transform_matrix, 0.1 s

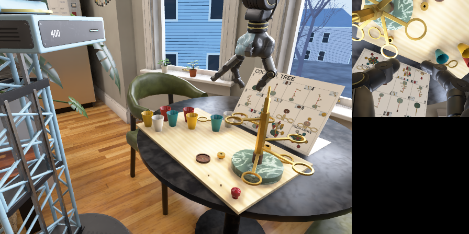R 695 232 295, 4 14 -99, -91 42 3, 37, tips 0 -31 175, 30 125 157, 0 29 178, -30 125 157. Base. Camera 531 -562 513, -11 91 -41, 99 12 -1
matrix: -0.418 -0.908 0.038 0.695 -0.897 0.419 0.142 0.232 -0.145 0.025 -0.989 0.295; gripper: 0.037; thumb: 0.000 -0.031 0.175; index: 0.030 0.125 0.157; middle: 0.000 0.029 0.178; ring: -0.030 0.125 0.157
base: 0.000 0.000 0.000

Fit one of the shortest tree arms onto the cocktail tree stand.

matrix: -0.600 -0.794 0.103 0.682 -0.774 0.608 0.177 0.270 -0.203 0.027 -0.979 0.272; thumb: 0.000 -0.032 0.175; index: 0.030 0.124 0.157; ring: -0.030 0.124 0.157
